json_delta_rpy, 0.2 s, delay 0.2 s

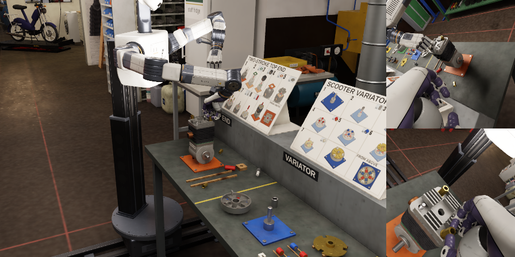R 540 -263 215, 0 0 -100, -93 36 0, 0, tips 18 37 105, 18 61 108, 7 43 71, -10 41 63, -21 39 57. L 390 93 322, 0 0 -100, -21 98 0, 15, tips 17 -26 106, 17 -68 107, 7 -43 74, -10 -40 66, -22 -40 59. Base. Camera 1137 -1716 787, -40 84 -36, 91 43 -1

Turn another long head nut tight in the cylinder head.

{"right": {"position": {"x": 0.5, "y": -0.6, "z": -0.3}, "rotation": {"roll": 0.0, "pitch": 0.2, "yaw": -25.8}, "middle": {"middle_x": 0.0, "middle_y": 0.0, "middle_z": -1.7}, "ring": {"ring_x": 0.0, "ring_y": 0.0, "ring_z": -1.3}, "little": {"little_x": -0.2, "little_y": -0.1, "little_z": -1.0}}}
